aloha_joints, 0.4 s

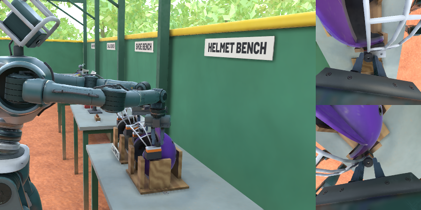R joints 84 15 -89 58 -96 85 -19, 591 -98 233, 3 1 -100, 88 -47 2, 27. L joints 80 19 -81 61 -103 90 -67, 589 129 238, 3 2 -100, -95 32 -2, 28. Torso joints 480. Base. Camera 148 -1361 640, 32 93 -18, 95 -32 3
[1.399, 0.328, -1.411, 1.071, -1.799, 1.577, -1.166, 0.25, 1.460, 0.259, -1.548, 1.008, -1.673, 1.484, -0.331, 0.24, 0.480, 0.000, 0.000, 0.000]

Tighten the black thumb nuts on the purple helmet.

[1.400, 0.328, -1.410, 1.072, -1.798, 1.579, -1.166, 0.37, 1.461, 0.259, -1.547, 1.010, -1.673, 1.486, -0.316, 0.37, 0.480, 0.000, 0.000, 0.000]
